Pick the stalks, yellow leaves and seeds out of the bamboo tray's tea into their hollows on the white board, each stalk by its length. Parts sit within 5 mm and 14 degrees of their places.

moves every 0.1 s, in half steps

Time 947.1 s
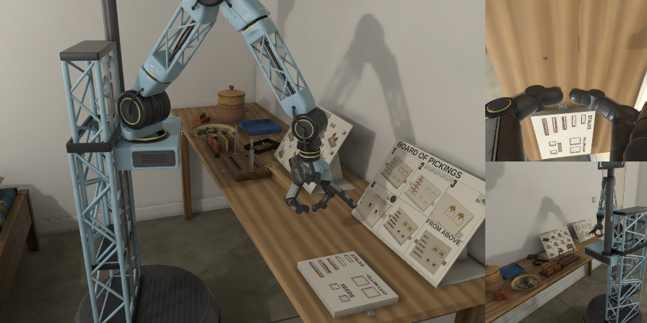C524 R553675536508600502597492522007t500484658i530625657m500514660r470625657e484516563

R464468630501512502500
R461470629501514502500
R461470627501514502500
R463470629501514504500
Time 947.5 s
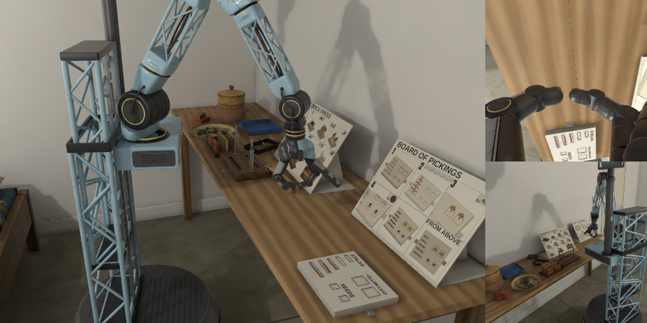C524 R545668563508600501599492512007t500484658i530625657m500514660r470625657e477507581

R463468629501516504500
R462470627501516502500
R462470627501516502500
R462470627501516502500
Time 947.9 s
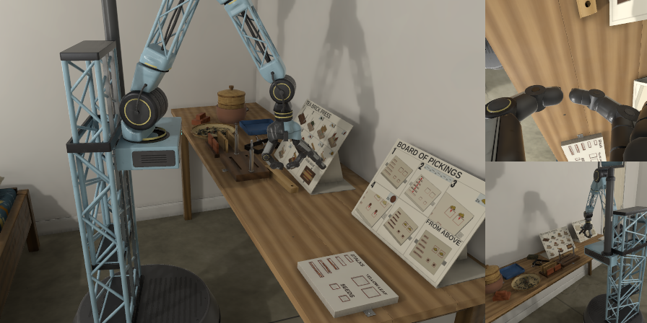C524 R538662589507600500600493500007t500484658i530625657m500514660r470625657e468500597

R464470624502516501500
R461470623502516501500
R463470622501516502500
R462470627501516502500
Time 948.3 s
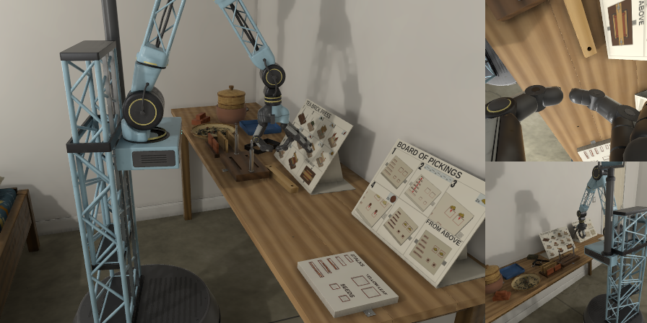C524 R530656615507600499599493489007t500484658i530625657m500514660r470625657e457496608

R463472629501518502500
R463476629501518502500
R463480629502518501500
R461484629502518501500
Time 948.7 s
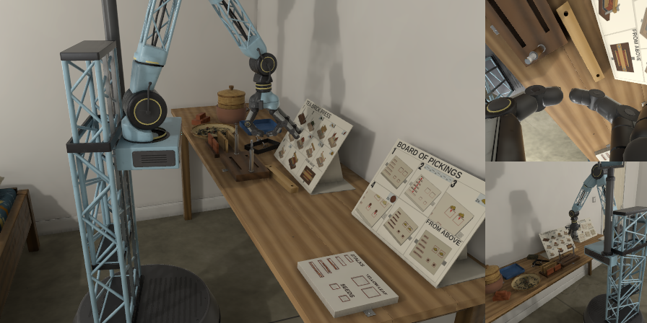C524 R523651642506600498597494475007t500484658i530625657m500514660r470625657e450494616

R461486629502518501500
R462490631501518502500
R462494631501518502500
R462498631502518499500
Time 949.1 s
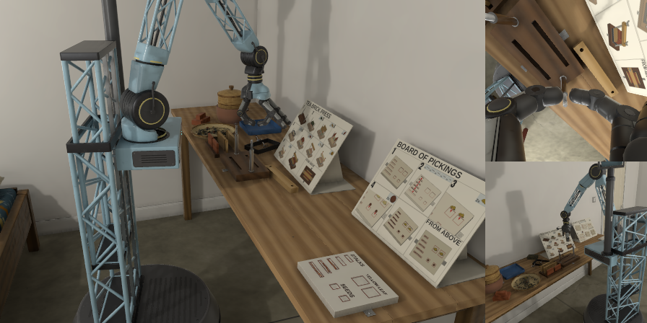C524 R515649669505600497593494463007t500484658i530625657m500514660r470625657e448495624

R461504629502518499500
R461508629502518501500
R462514631502518501500
R461518629502516501500
